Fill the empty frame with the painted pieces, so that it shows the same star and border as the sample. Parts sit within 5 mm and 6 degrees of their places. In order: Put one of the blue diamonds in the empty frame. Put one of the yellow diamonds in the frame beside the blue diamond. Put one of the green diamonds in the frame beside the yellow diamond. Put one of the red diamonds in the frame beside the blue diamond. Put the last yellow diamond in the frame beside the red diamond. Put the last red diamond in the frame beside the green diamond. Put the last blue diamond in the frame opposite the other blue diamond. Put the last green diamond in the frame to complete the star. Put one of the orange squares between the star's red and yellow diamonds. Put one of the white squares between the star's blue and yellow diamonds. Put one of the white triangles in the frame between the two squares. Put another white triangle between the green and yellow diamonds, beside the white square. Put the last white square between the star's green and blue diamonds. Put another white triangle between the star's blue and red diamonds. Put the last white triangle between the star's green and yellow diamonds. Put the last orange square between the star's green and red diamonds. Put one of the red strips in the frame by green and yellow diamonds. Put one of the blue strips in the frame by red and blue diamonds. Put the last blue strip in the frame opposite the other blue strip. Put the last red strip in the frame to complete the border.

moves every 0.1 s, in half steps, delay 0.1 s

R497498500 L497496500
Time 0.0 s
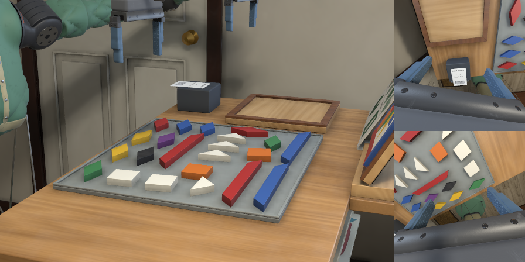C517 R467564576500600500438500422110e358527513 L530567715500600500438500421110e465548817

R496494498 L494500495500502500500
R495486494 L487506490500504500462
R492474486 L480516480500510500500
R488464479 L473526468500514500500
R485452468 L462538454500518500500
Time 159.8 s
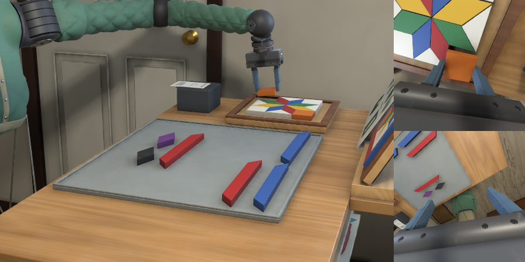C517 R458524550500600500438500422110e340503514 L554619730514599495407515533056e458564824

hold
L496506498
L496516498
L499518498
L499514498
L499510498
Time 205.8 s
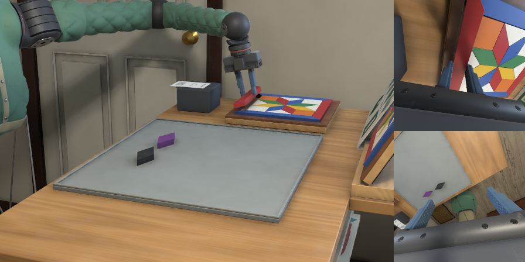C517 R458524550500600500438500422110e340503515 L538618716521598493592478468026e457566825

hold
L498506501
L498514501
L498512501
L497508500
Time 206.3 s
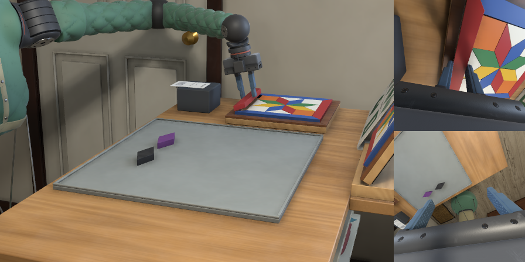C517 R458524550500600500438500422110e340503515 L538621716521598493592478468026e457566826

L499504498
L502502499
L502502499
L499502498
L497502500
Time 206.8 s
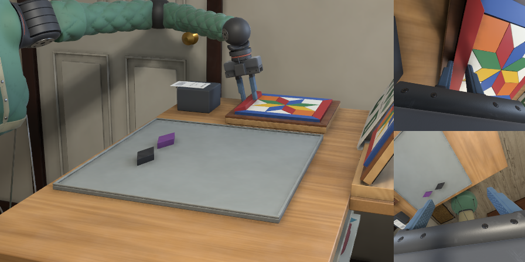C517 R458524550500600500438500422110e340503515 L539623716521598493592478468026e457566825

L497504500
L497502500
L497500500
hold
hold
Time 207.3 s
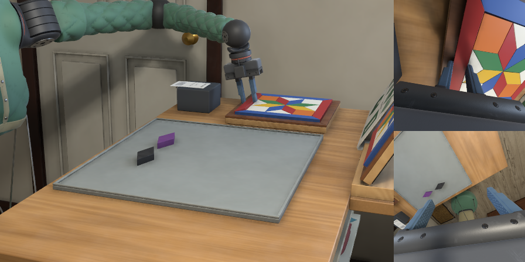C517 R458524550500600500438500422110e340503515 L538625716521598493592478468026e457566825

hold
L497496500500500500510
L497496500500500500508
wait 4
L497486500
L497474500
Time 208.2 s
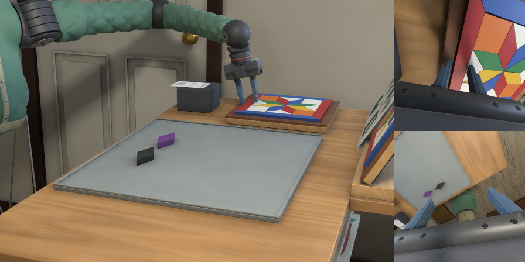C517 R458524550500600500438500422110e340503515 L538624716521598493592478468034e457566825

L497456500
L497438500501500502500
L496418498501500504500
L499402496502500506540
L501392492502500506540
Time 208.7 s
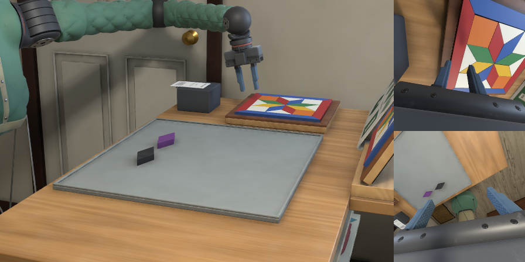C517 R458524550500600500438500422110e340503515 L538609715519598494593480468034e459563824

L501392489503500508540
L503390485503500508540e535456463
L507396479503500508540e538448458
L512394470503500508534e543440451
L518406461503500508500e547436440
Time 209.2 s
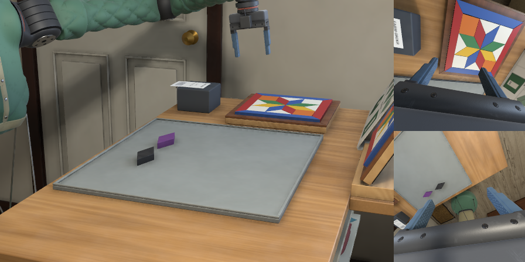C517 R458524550500600500438500422110e340503514 L540581711512599496594487467107e467553815

L529422442503500508500
L538444428503500508500
L540472418503500508500
L542488417502500506500e553444406
L536496426502500506500e543454416
